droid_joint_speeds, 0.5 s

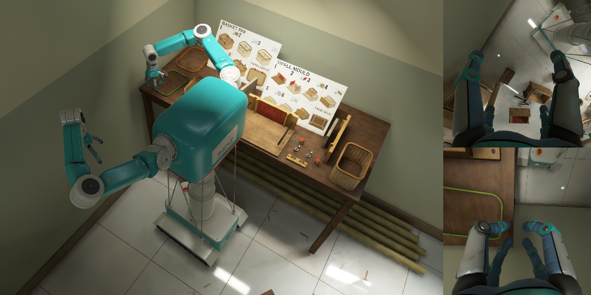R joints 91 51 -88 93 98 -77 8, 496 -192 116, 0 0 -100, 63 78 0, 33, tips 0 -25 123, 21 0 123, 0 21 123, -21 0 123. L joints -25 108 51 122 -62 100 -51, 285 419 294, 0 0 -100, 1 -100 0, 126, tips 0 73 123, 73 0 123, 0 -73 123, -73 0 123. Torso joints 418. Base. Camera -593 795 1461, 31 -51 -80, -81 -58 6

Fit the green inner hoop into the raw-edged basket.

[-0.19, -0.01, -0.04, -0.26, -0.09, 0.12, -0.05, 0.78, 0.000, 0.009, 0.003, 0.008, 0.000, 0.004, 0.000, 0.009, 0.005, -0.008, 0.000, 0.004, 0.00, 0.00, 0.00, 0.00, 0.00, 0.00, 0.00, 0.00, 0.000, 0.000, 0.000, 0.000, 0.000, 0.000, 0.000, 0.000, 0.000, 0.000, 0.000, 0.000, 0.000, 0.000, 0.000, 0.000]
